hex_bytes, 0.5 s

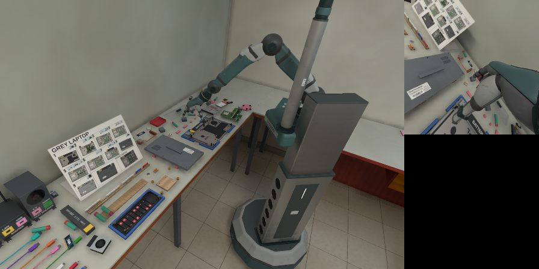R -19 715 1177, 0 100 0, -97 0 25, 72, tips 15 -12 123, 16 105 124, 6 44 75. Base. Camera 1737, 3 58 81, 100 -5 0

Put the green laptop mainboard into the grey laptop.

7EE8047FA80080080040D800800800800800800800800800E6A74E530
